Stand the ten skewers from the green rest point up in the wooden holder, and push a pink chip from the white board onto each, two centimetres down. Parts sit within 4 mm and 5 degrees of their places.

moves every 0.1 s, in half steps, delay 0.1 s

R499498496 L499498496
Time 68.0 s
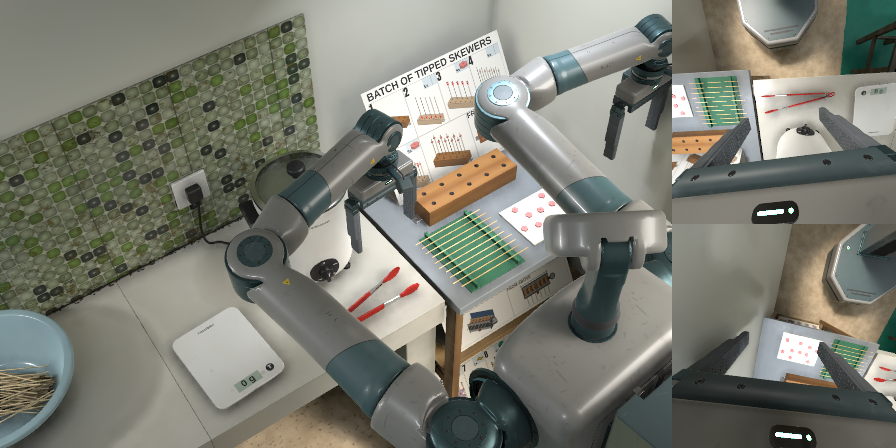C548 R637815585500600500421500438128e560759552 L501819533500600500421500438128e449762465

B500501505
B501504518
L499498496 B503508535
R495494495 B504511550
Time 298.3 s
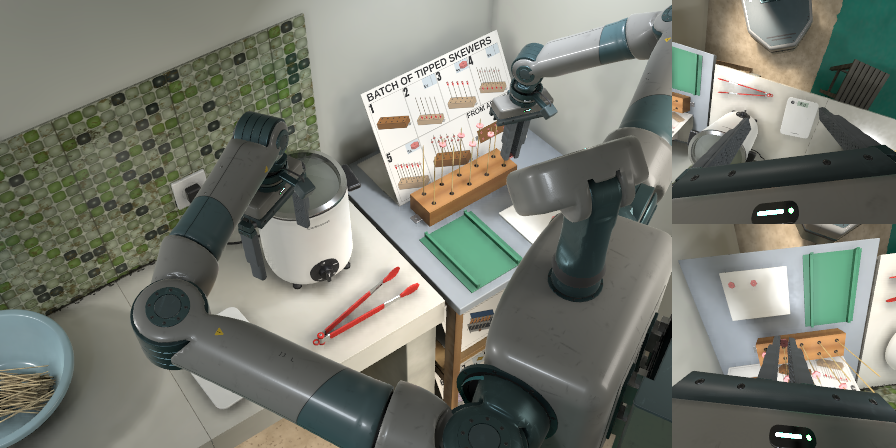C548 R574838606490599504404492473015e642728560 L455782492500600500447500415128e429725411

R391432505498546499500
R402452512496542495500
R413472516493536491500e405684524
R421486515492530488500
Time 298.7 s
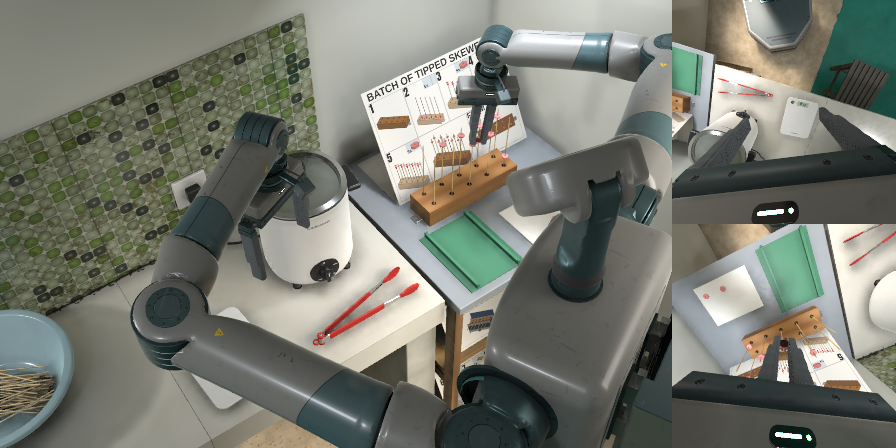C548 R556827607492600504400492501015e637748563 L455782492500600500447500415128e429725411

R433496512492522486500
R454502506494514487500
R475504501
hold
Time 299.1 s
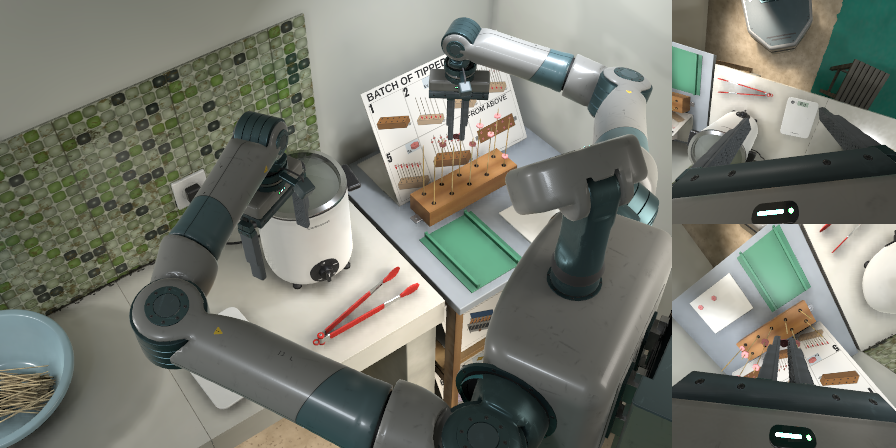C548 R545826610500600500401500514015e620768566 L455782492500600500447500415128e429725411

hold
hold
hold
R499498498
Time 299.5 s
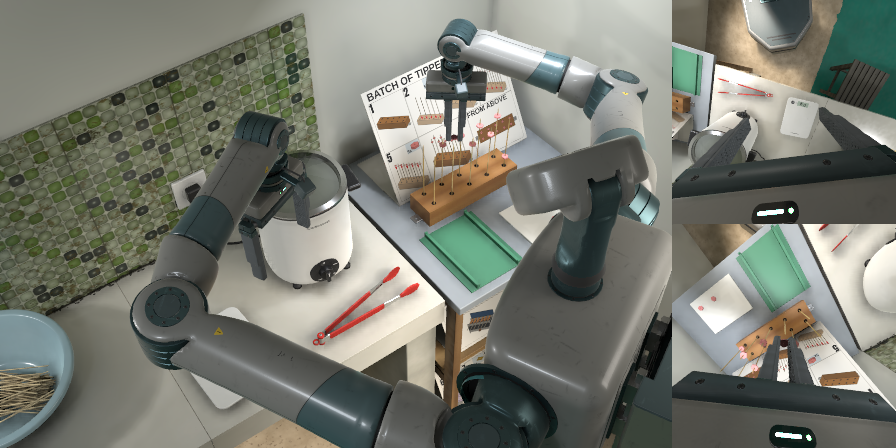C548 R545827610500600500401500515015e618769567 L455782492500600500447500415128e429725411

hold
hold
hold
hold
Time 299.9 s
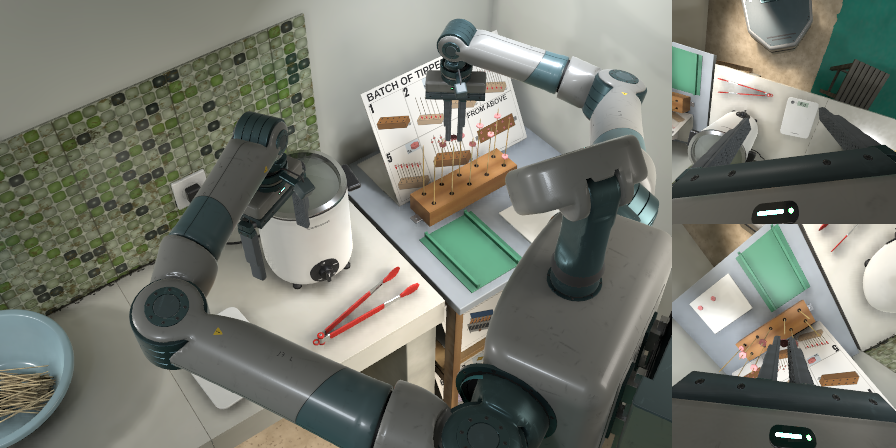C548 R544827610500600500401500515015e617769567 L455782492500600500447500415128e429725411

hold
R501498496
R500500492
R500502485
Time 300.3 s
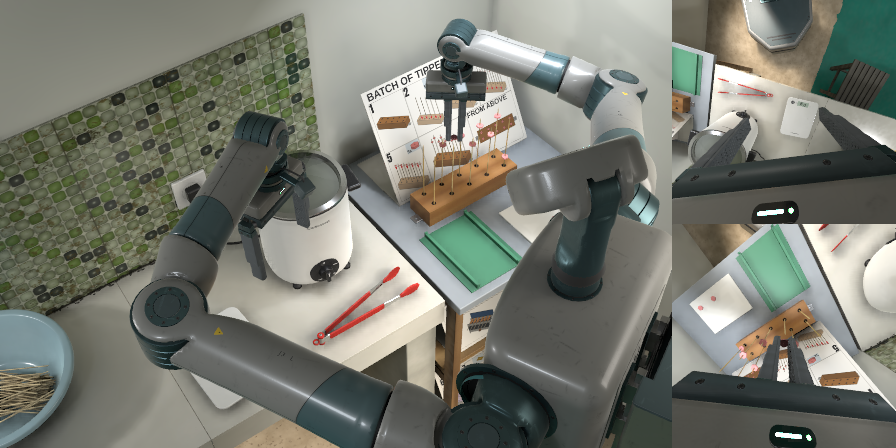C548 R544827610500600500401500515015e617769567 L455782492500600500447500415128e429725411

R499504482
R500504479
R500506484
R501506489
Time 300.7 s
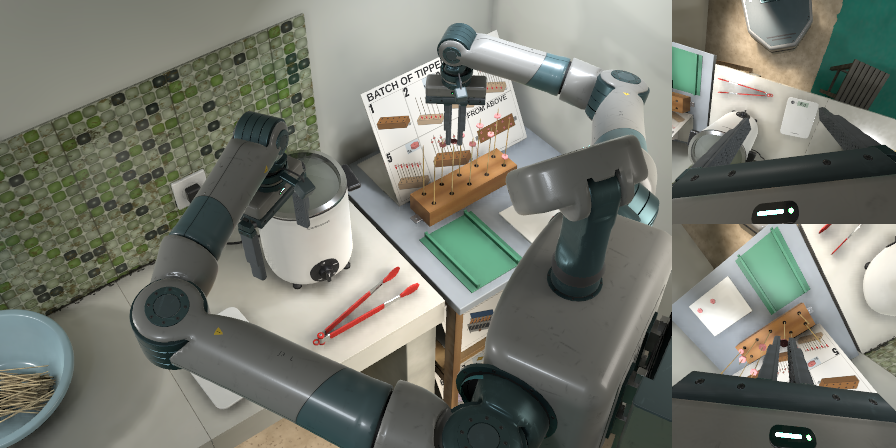C548 R544828607500600500401500515015e618769566 L455782492500600500447500415128e429725411

R500506494
R501506496
hold
R501502498
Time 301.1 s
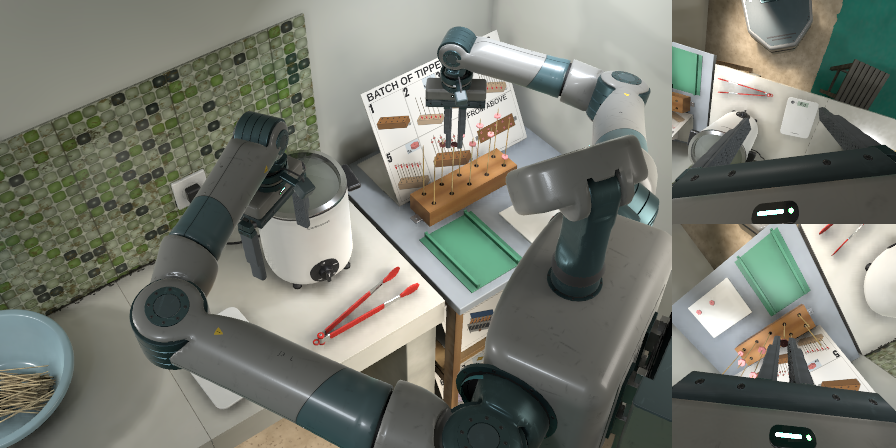C548 R544830607500600500401500515015e619770566 L455782492500600500447500415128e429725411

hold
hold
hold
hold
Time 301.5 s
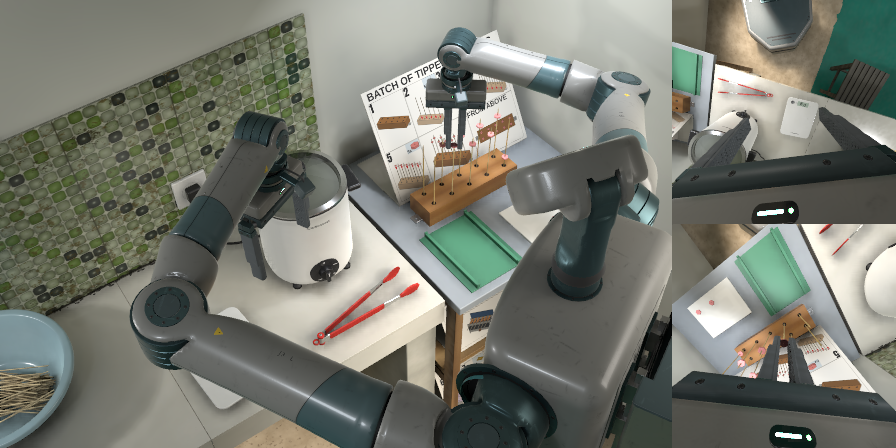C548 R544830607500600500401500515015e619770566 L455782492500600500447500415128e429725411

hold
R499502496
R497504497
R497506497
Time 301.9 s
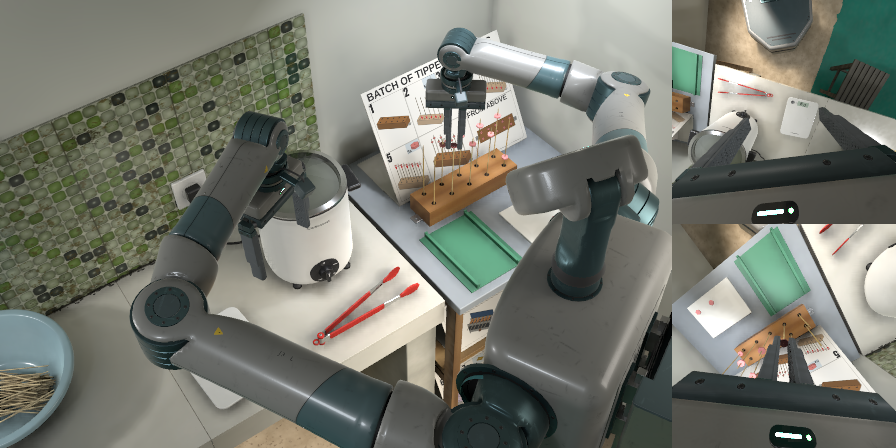C548 R544830607500600500401500515015e619770566 L455782492500600500447500415128e429725411

hold
R504500499
R508498498
R508498498
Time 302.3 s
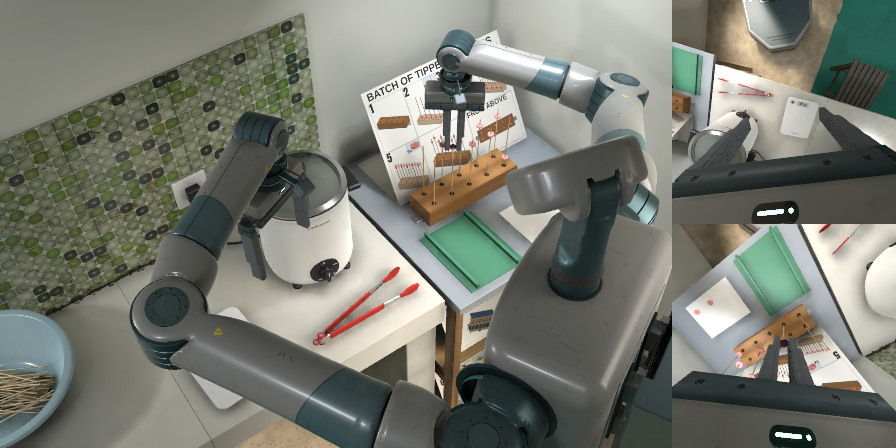C548 R544831607500600500401500515015e618771566 L455782492500600500447500415128e429725411

R505498496500500500510
R501498498500500500509
hold
hold
hold
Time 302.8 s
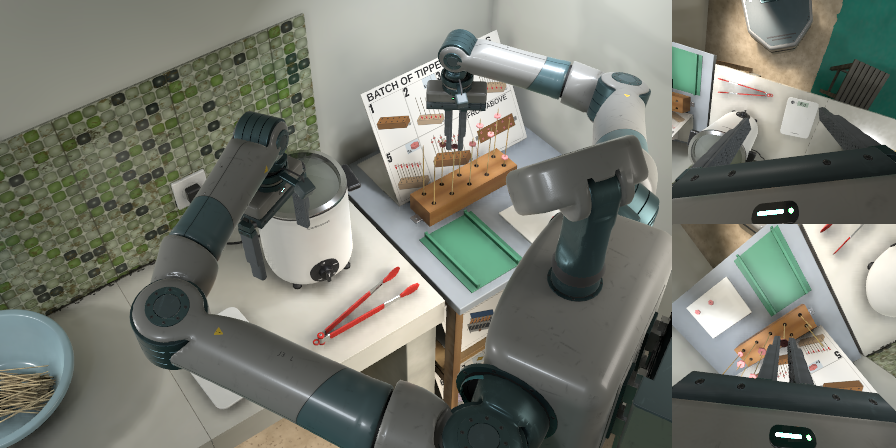C548 R545831607500600500401500515015e619770566 L455782492500600500447500415128e429725411

hold
hold
R501492498
R501484498
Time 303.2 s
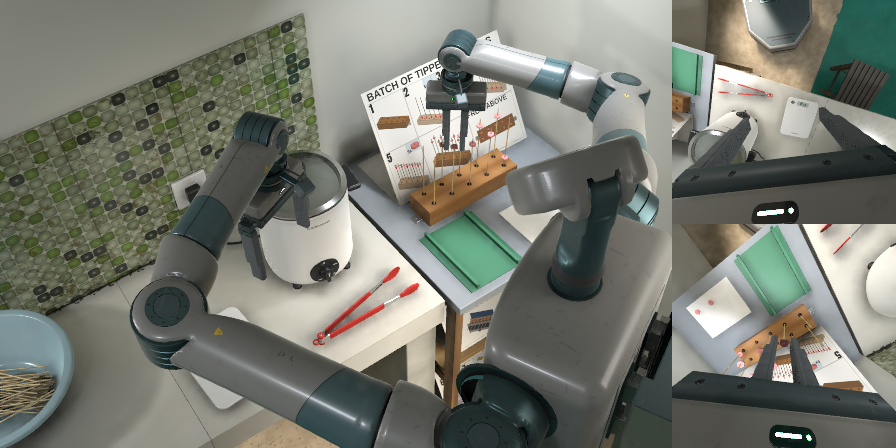C548 R544832607500600500401500515024e619770566 L455782492500600500447500415128e429725411

R501480498
R501480496
R501484496
hold
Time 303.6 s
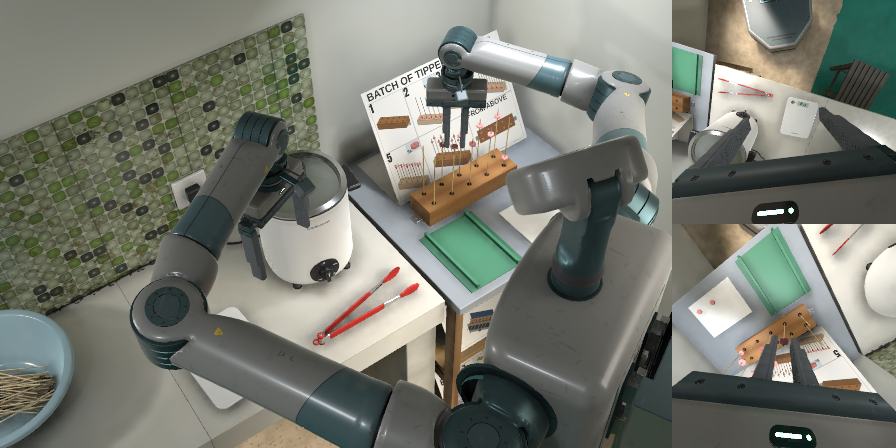C548 R545829607500600500401500515024e619770566 L455782492500600500447500415128e429725411

hold
hold
hold
hold
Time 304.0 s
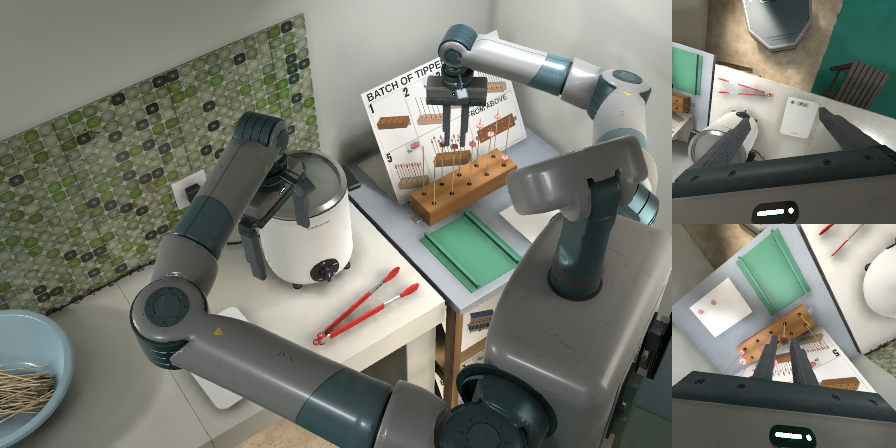C548 R545828607500600500401500515024e619769566 L455782492500600500447500415128e429725411

hold
hold
R501498498500500500487
hold
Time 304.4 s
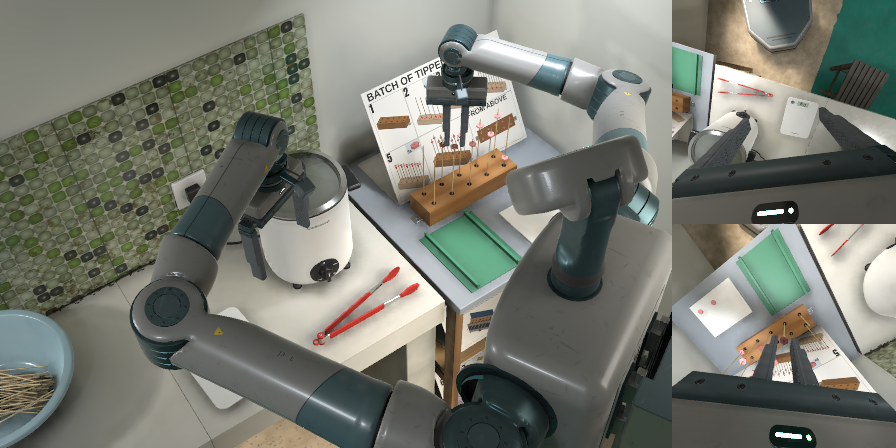C548 R545828607500600500401500515024e619769566 L455782492500600500447500415128e429725411

hold
hold
R501498496
R501504496
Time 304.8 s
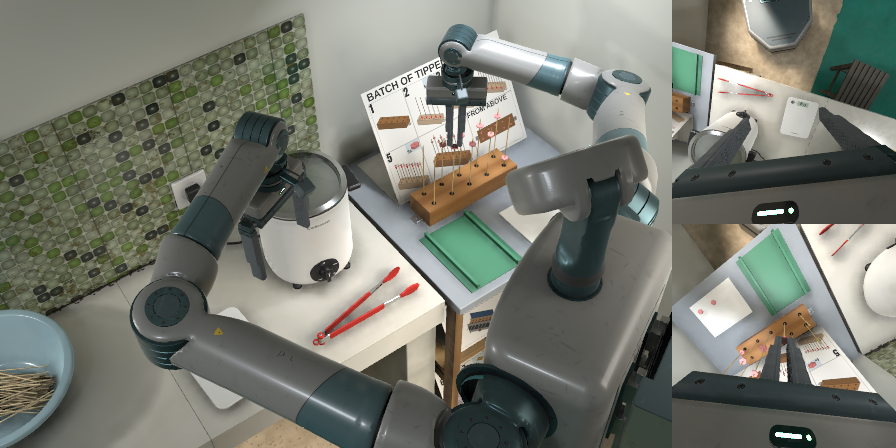C548 R545828607500600500401500515011e619769566 L455782492500600500447500415128e429725411

R501510496
R501516498
R501518498
R501518498
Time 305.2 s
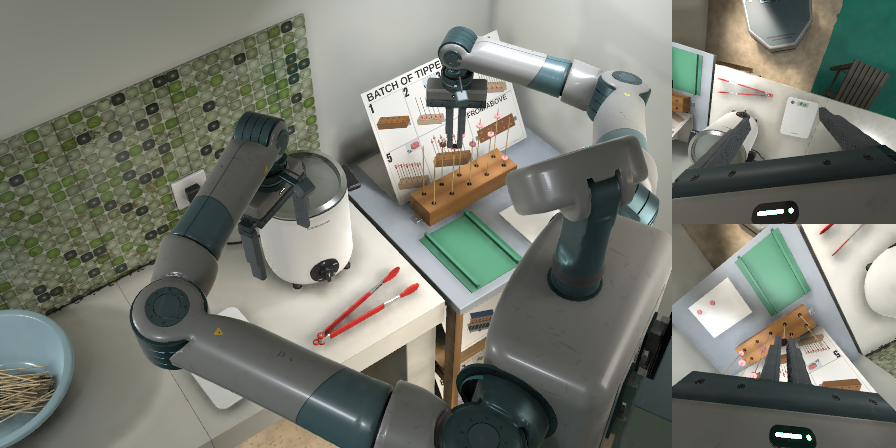C548 R545830607500600500401500515011e619770566 L455782492500600500447500415128e429725411

R501520496
R501526496
R501530496
R501532496
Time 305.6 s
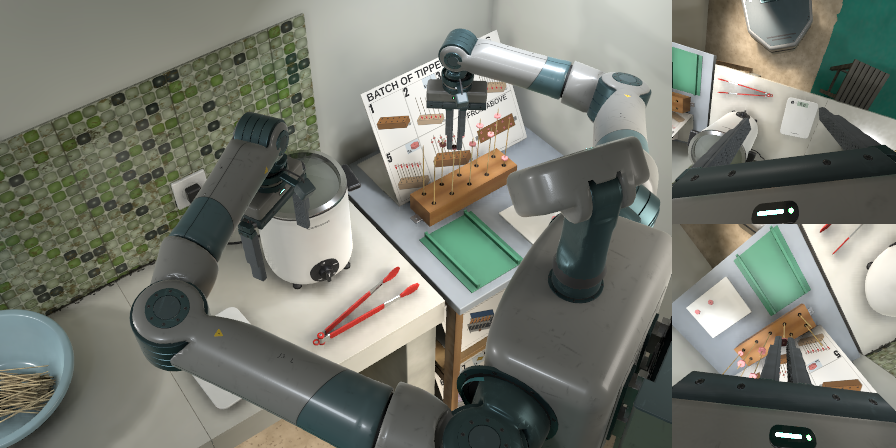C548 R544831607500600500401500515011e619770566 L455782491500600500447500415128e429725411

R500532494
hold
hold
R503524495
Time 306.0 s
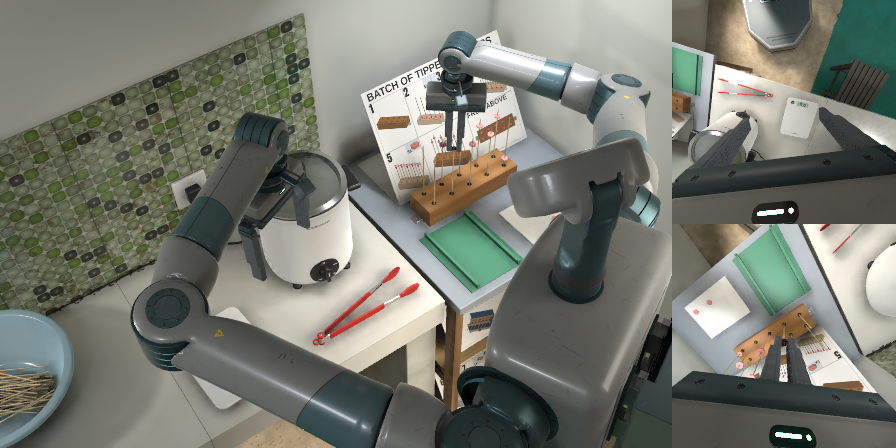C548 R544832607500600501401500515011e619771566 L455782492500600500447500415128e429725412

hold
hold
hold
hold
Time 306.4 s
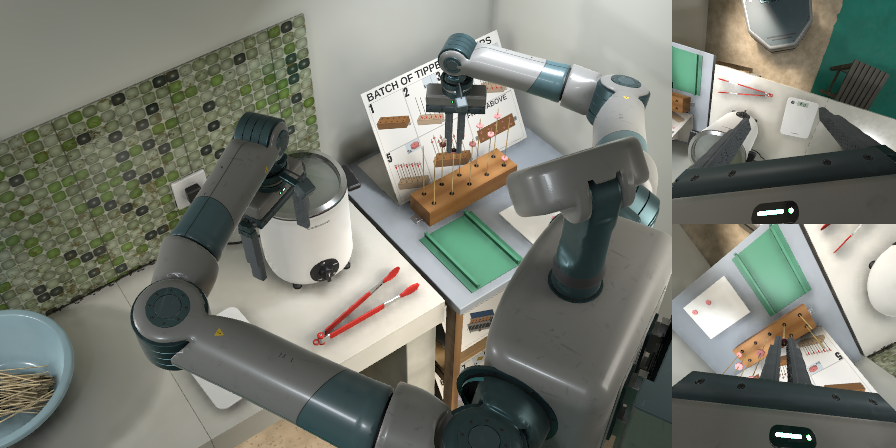C548 R544834607500600500401500515011e619772565 L455782492500600500447500415128e429725412

R503514495
R503516495
hold
hold
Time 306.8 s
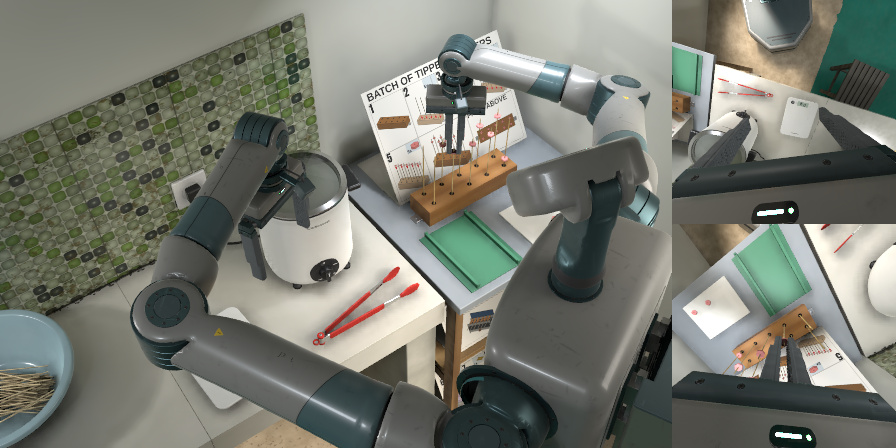C548 R544834607500600500401500515011e619772565 L455782492500600500447500415128e429725411

hold
hold
hold
hold
hold
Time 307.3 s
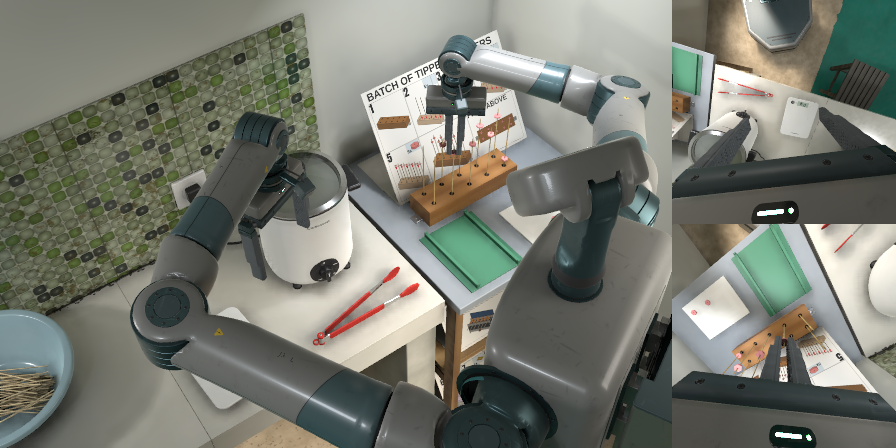C548 R544835607500600500401500515011e619772565 L455782492500600500447500415128e429725411

hold
R503510495
hold
hold
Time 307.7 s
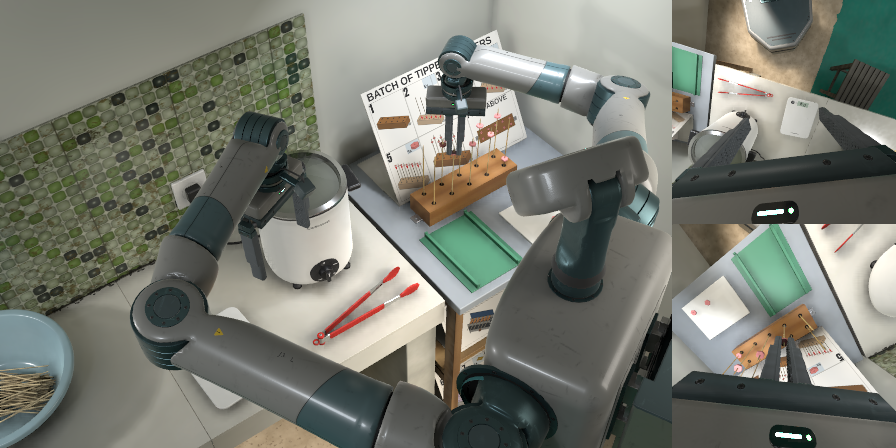C548 R544835607500600500401500515011e619772565 L455782492500600500447500415128e429725411

hold
R501458496
R503414497
R512412497502494499500
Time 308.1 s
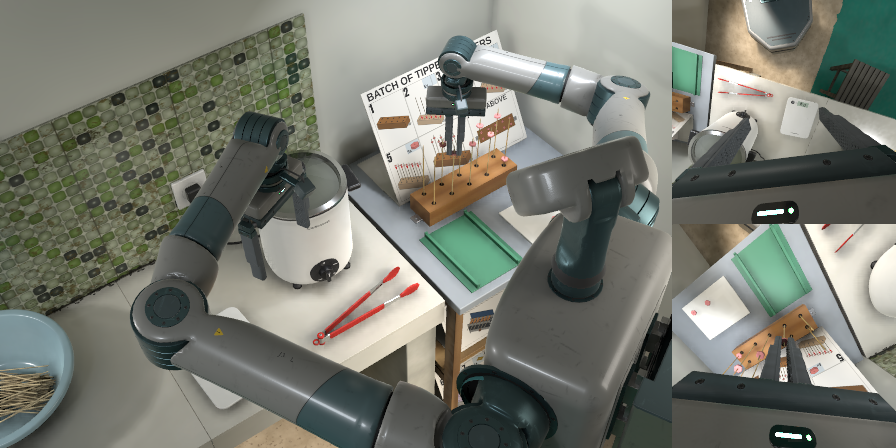C548 R544835607500600500401500515011e619772565 L455782492500600500447500415128e429725411

R526450489502486501500
R549496480501474502500
R569518479501464502500
R589540476499454502500
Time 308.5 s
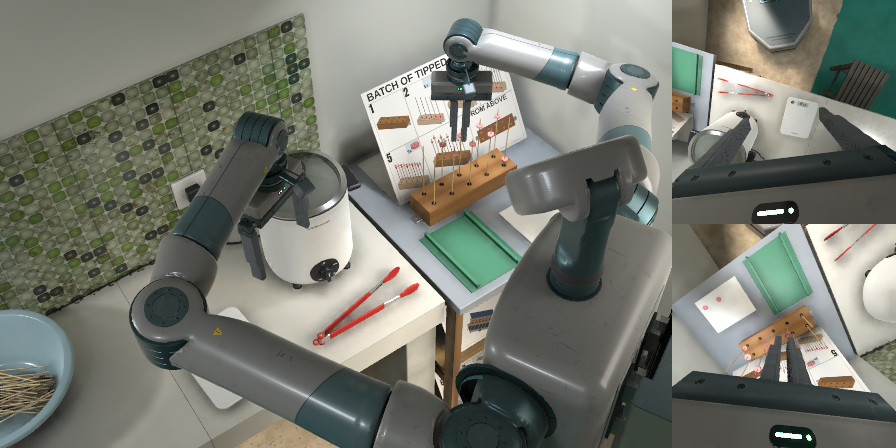C548 R548824606500600501400500507011e624765566 L455782492500600500447500415128e429725411

R600554471500446500513
R603568468500440500500
R601578468500438500500
R597584469500438500500
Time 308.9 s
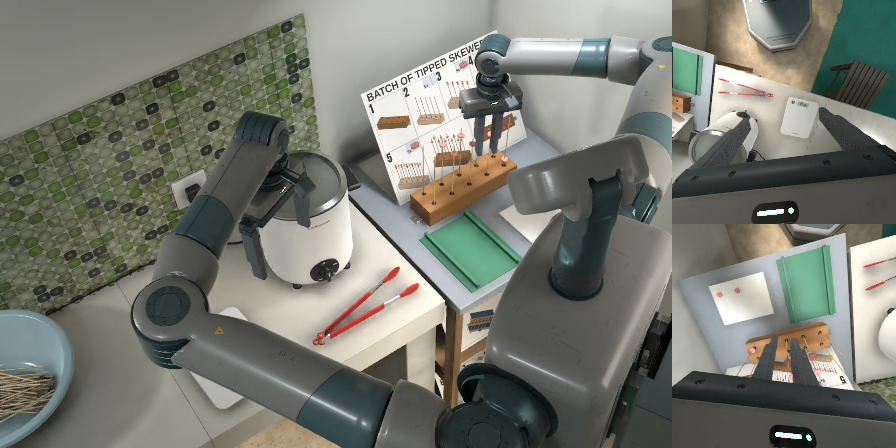C548 R564834602499600501403500477024e639746563 L455782492500600500447500415128e429725411

R596590472500440500500
R596592472500440500500
R596592472500440500500
R596592472500440500500
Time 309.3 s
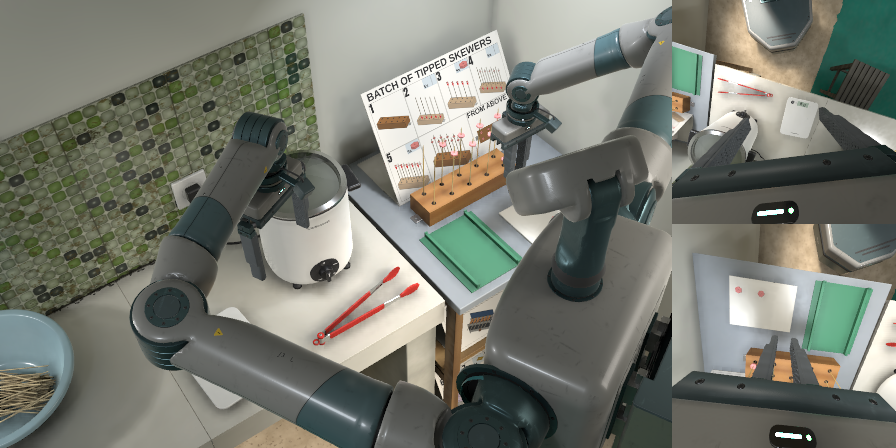C548 R581849597499600500418500443024e640730561 L455782492500600500447500415128e429725411

R594590472499442498500
R584580475499448498500
R573568478502454499500
R553550483502466499500
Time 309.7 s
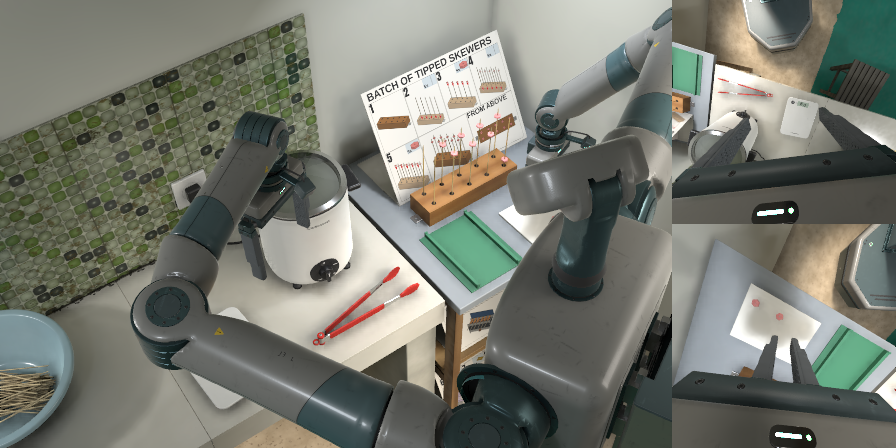C548 R597866593500600499443499418024e641731561 L455782492500600500447500415128e429725411

R538534487502476499500
R521518492
R509506495500494500500
hold
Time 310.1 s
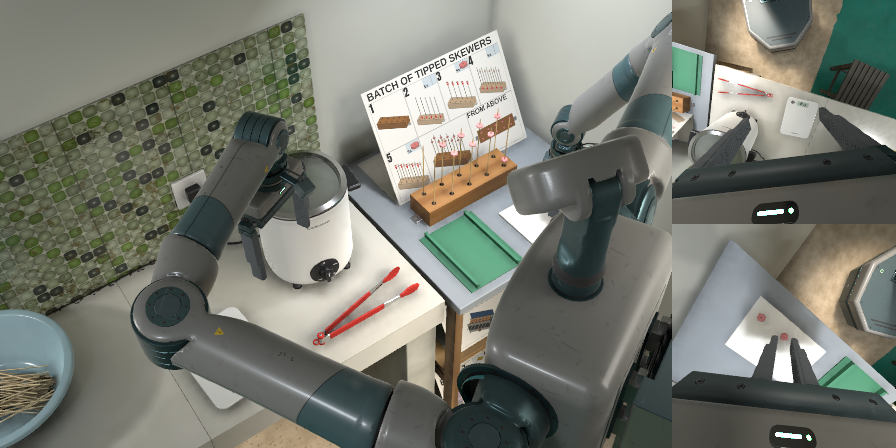C548 R605873591500600500457500410024e641734561 L455782492500600500447500415128e429725411

hold
hold
hold
R501498496
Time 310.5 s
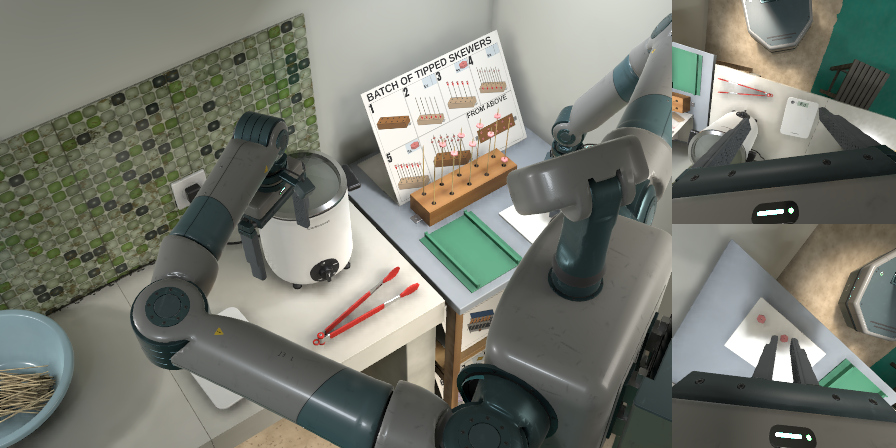C548 R605873591500600500458500409024e641734561 L455782492500600500447500415128e429725411

hold
hold
R501504498500502500500
R501514498500504500500
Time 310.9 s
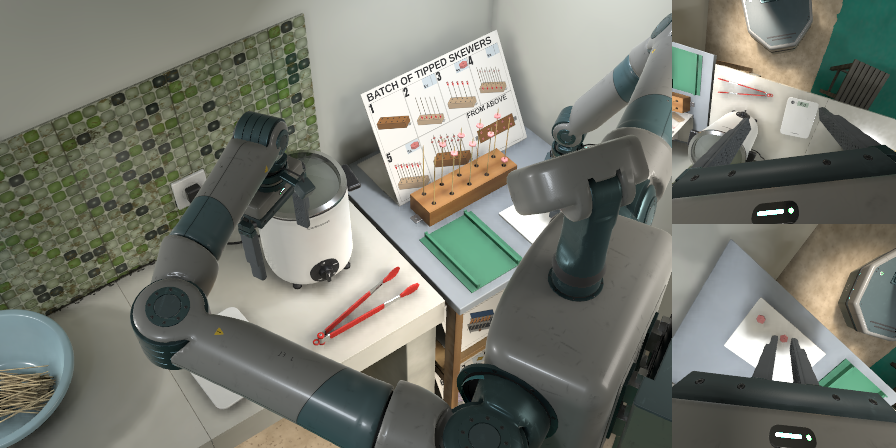C548 R605874590500600500458500409024e641734561 L455782492500600500447500415128e429725411

R501522498502506499500
R501526498
R501524498
R501518498500502500500
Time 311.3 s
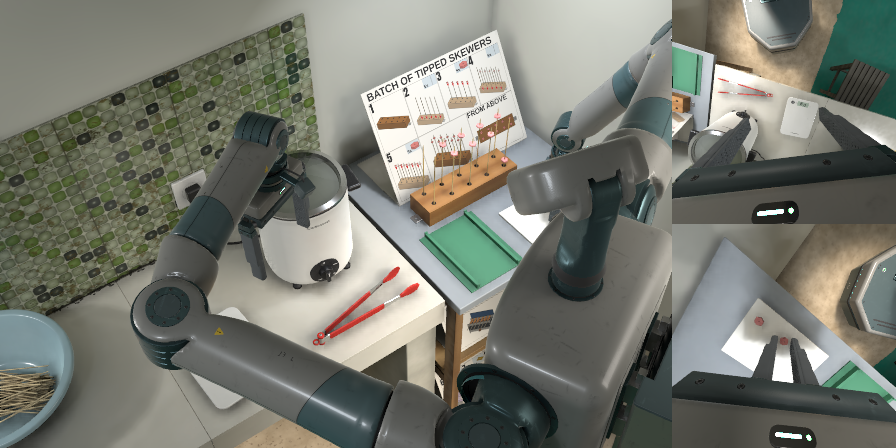C548 R605878590500600500456500410024e641738561 L455782492500600500447500415128e429725411

hold
R499502498
hold
R499498498500500500496
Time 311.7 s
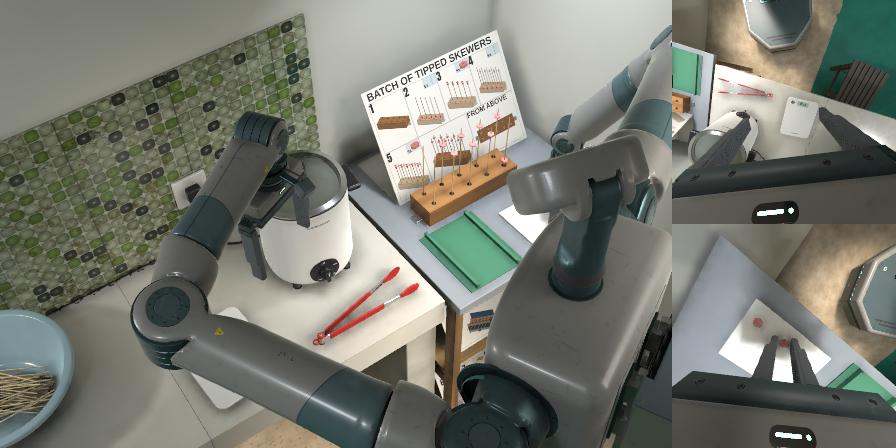C548 R605880590500600500455500411024e642740561 L455782492500600500447500415128e429725411

hold
R501498498500500500496
hold
R501498498502500499496
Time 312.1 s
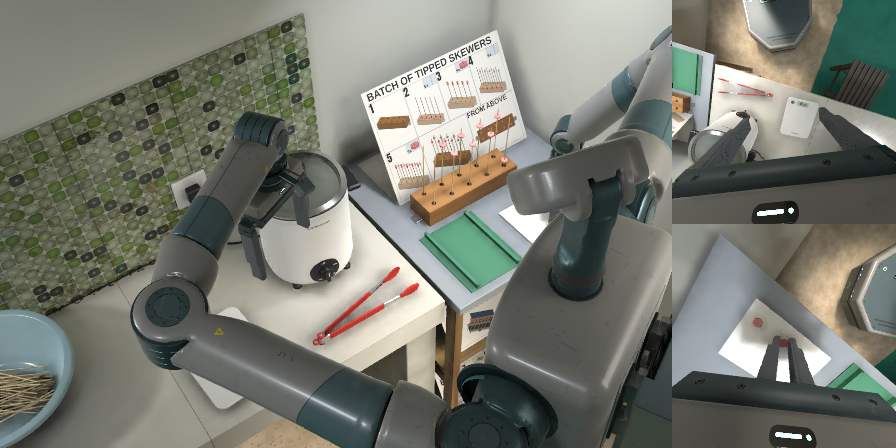C548 R605880590500600500455500411016e642741561 L455782492500600500447500415128e429725411

hold
R501496498500500500496
R501496498500500500505
hold
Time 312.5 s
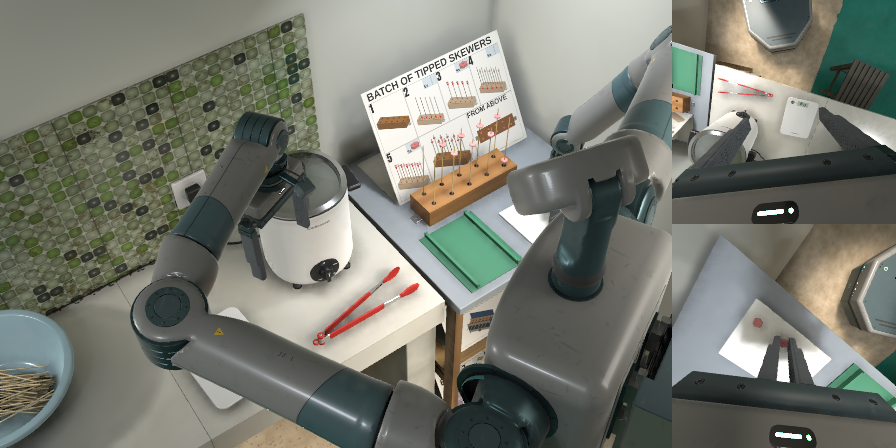C548 R605880590500600500455500411015e642741561 L455782492500600500447500415128e429725411

R499498496
hold
hold
hold
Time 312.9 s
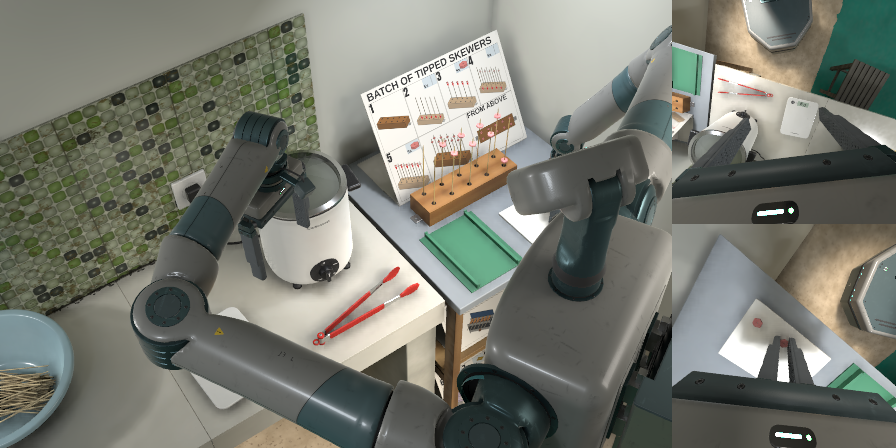C548 R605880590500600500455500411015e642741561 L455782492500600500447500415128e429725411

hold
hold
hold
hold
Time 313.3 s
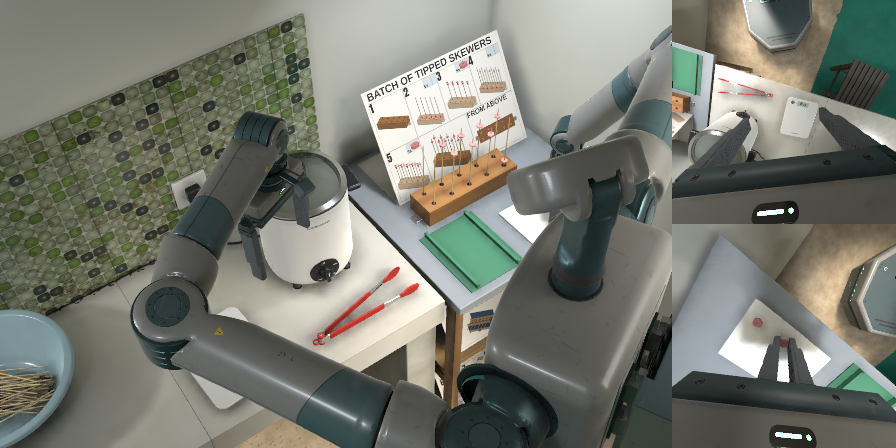C548 R605880590500600500455500411015e642741561 L455782492500600500447500415128e429725411

hold
hold
hold
hold
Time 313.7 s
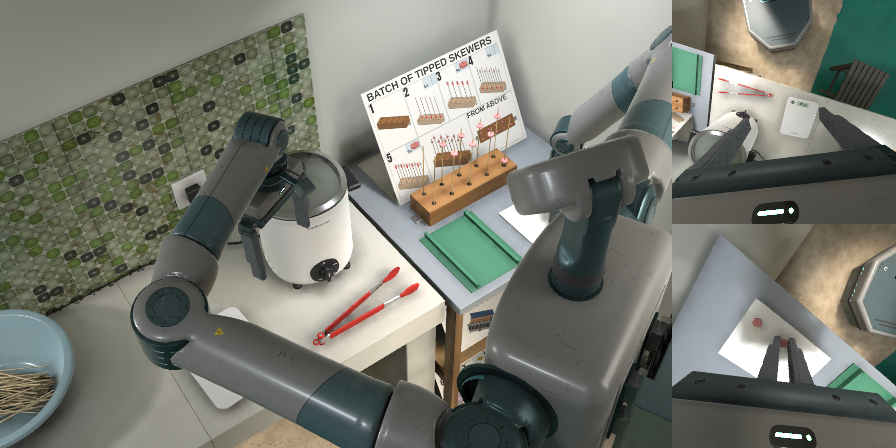C548 R605880590500600500455500411015e642741561 L455782492500600500447500415128e429725411

hold
hold
hold
hold
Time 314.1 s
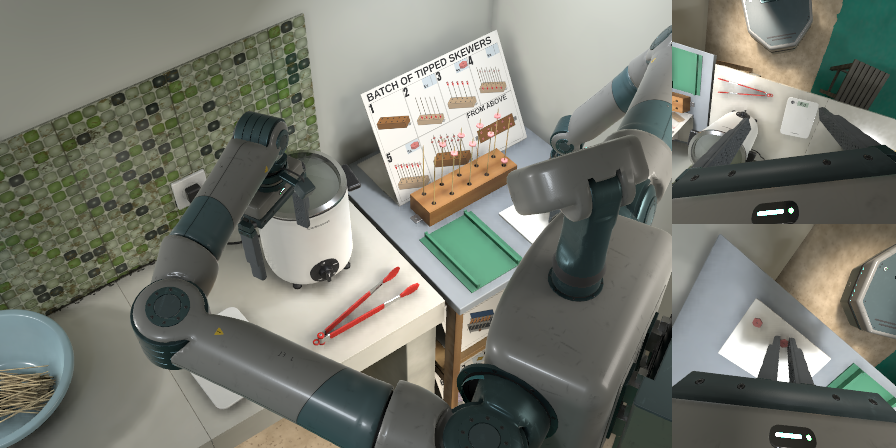C548 R605880590500600500455500411015e642741561 L455782492500600500447500415128e429725411

hold
hold
hold
hold
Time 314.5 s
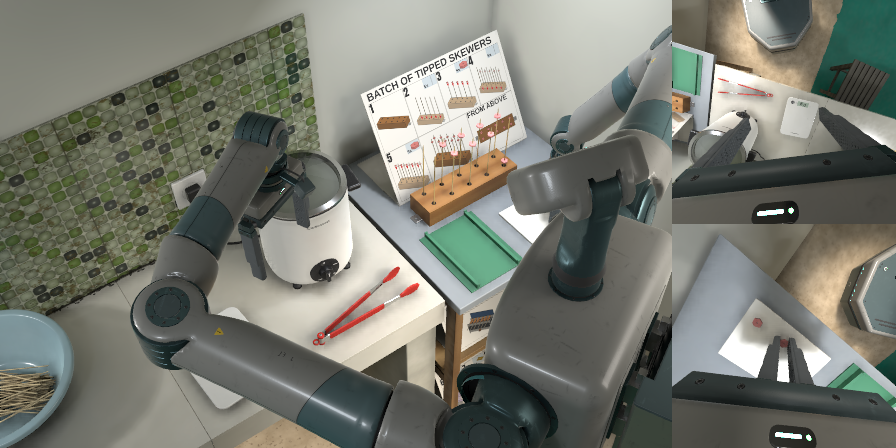C548 R605880590500600500455500411015e642741561 L455782492500600500447500415128e429725411

R501490498
R499482498
R490466501501502504500
R478452502502504506500
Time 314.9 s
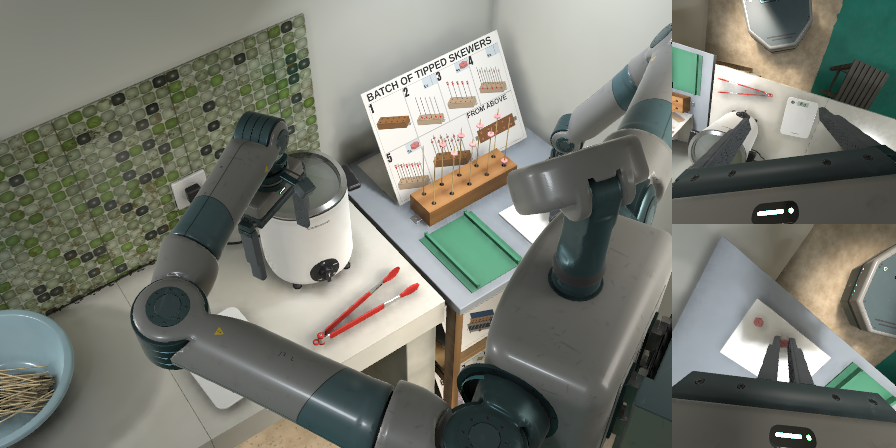C548 R605878590500600500455500411015e642739561 L455782492500600500447500415128e429725411

R460432507502508508500
R442418510501512510500
R423406515501516510500
R412400518499518513500
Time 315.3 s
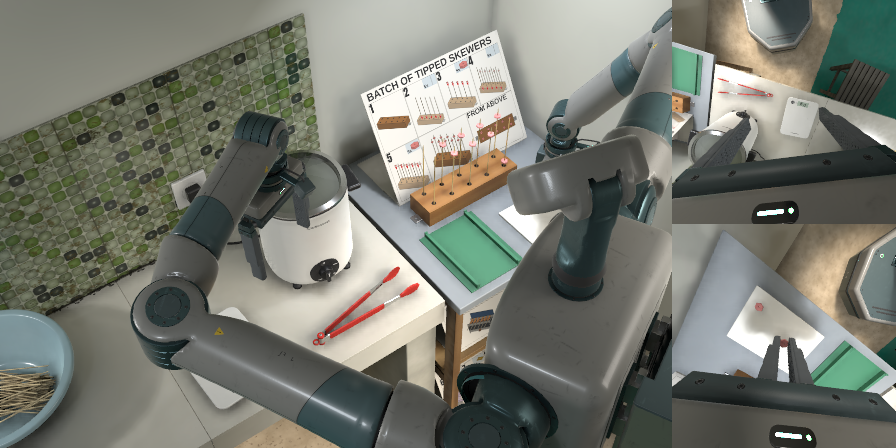C548 R597867592495600502450499413015e641731561 L455782492500600500447500415128e429725411

R408398519501518512500
R406394520502518514500
R406396520502518516500
R404396520503520518500
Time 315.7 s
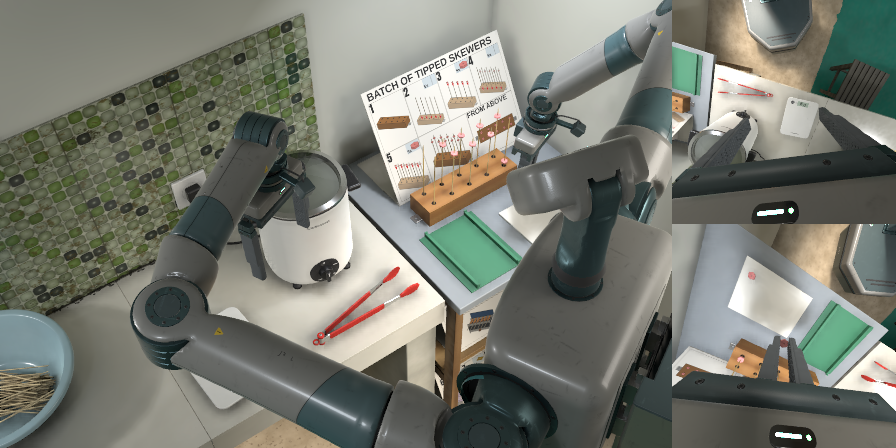C548 R581849596488599503441496419015e640723560 L455782492500600500447500415128e429725411

R400402521500520515500
R401410523498518509500
R411430522496514501500
R426450518495510497500
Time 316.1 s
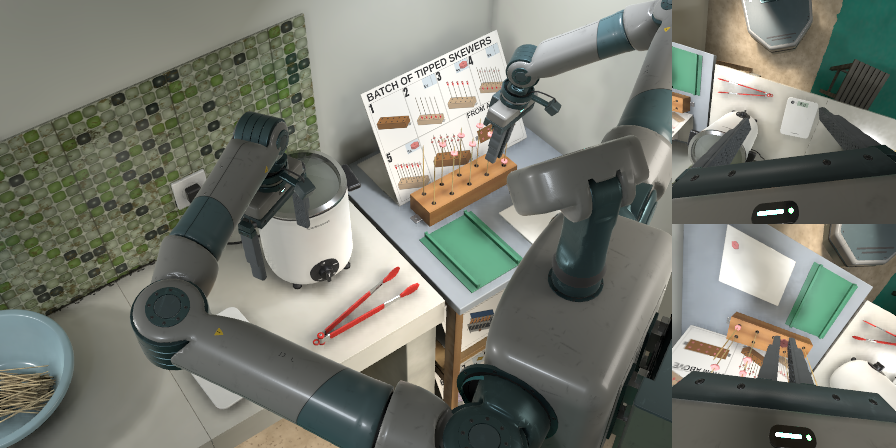C548 R564833600482598505433491427015e640721560 L455782492500600500447500415128e429725411

R441464518496508495500e493668512
R447470517496508493500e472692512
R447476517495510489500e441696512
R438480515494510487500e403676518
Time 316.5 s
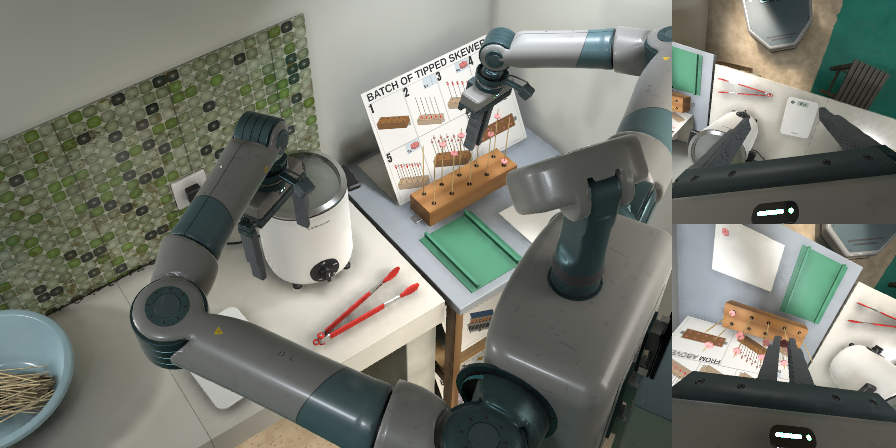C548 R553827604485599503429491431015e639743562 L455782492500600500447500415128e429725411

R427480514493508483500e371660521
R417486516493508483500e352628520
R408494519497510482500
R401502519500510484500
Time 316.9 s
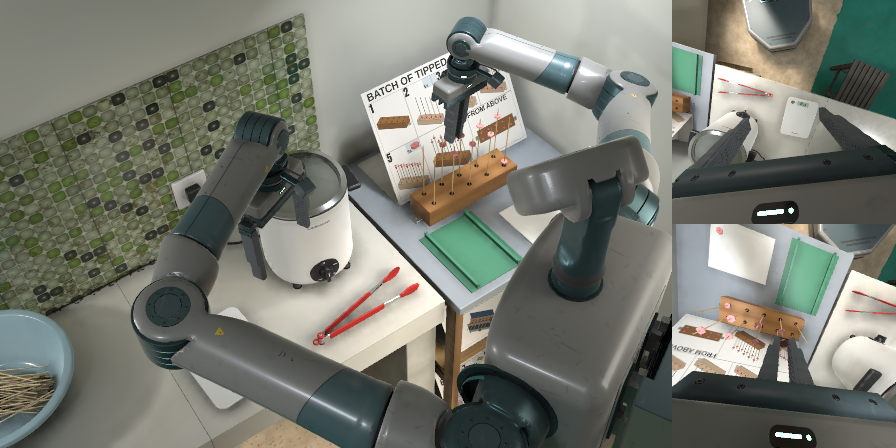C548 R541824607493600498424494435015e622770565 L455782492500600500447500415128e429725411

R409506517503510487500e369524515
R430510511504508493500e412502512
R458512507
R480510503504502501500
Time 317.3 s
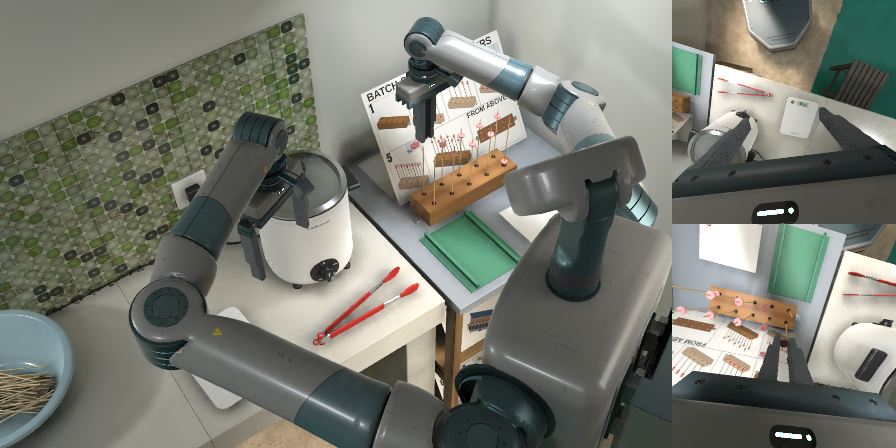C548 R526826610501600498420500440015e599776568 L454782492500600500447500415128e429725411

hold
hold
hold
hold
hold
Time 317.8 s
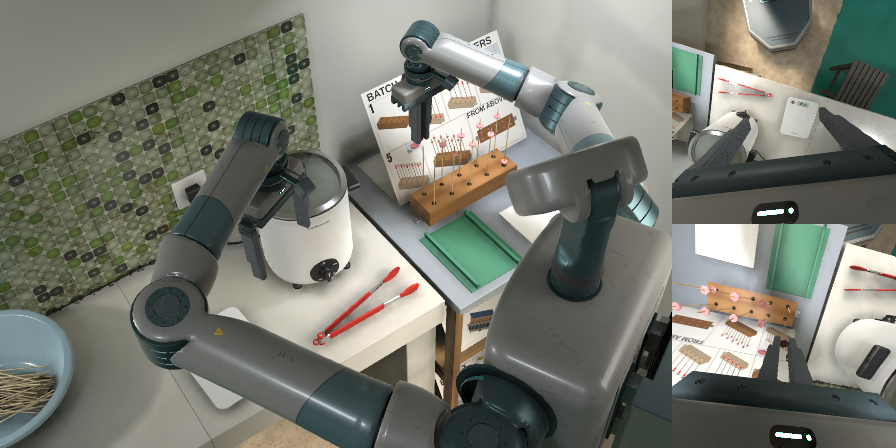C548 R525827611500600500420500440015e597776568 L455782492500600500447500415128e429725411

hold
hold
hold
R504498493
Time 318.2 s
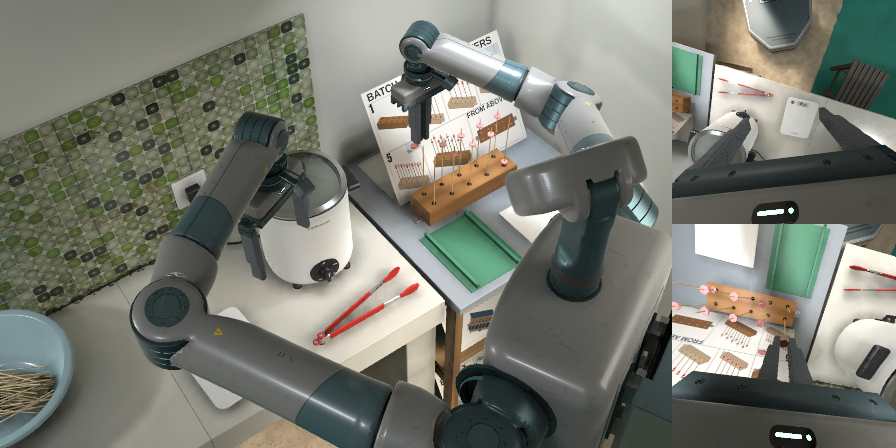C548 R525827611500600500420500440015e597776568 L455782492500600500447500415128e429725411

R507500488
R510504483
R510504483
R507504488
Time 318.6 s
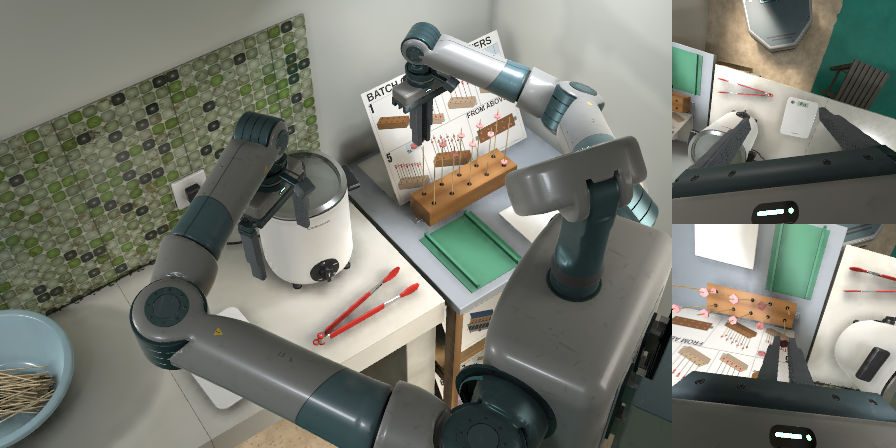C548 R526828610500600500420500440015e599776568 L455782492500600500447500415128e429725411

R504504493
R503506495
R501506498
R501504498
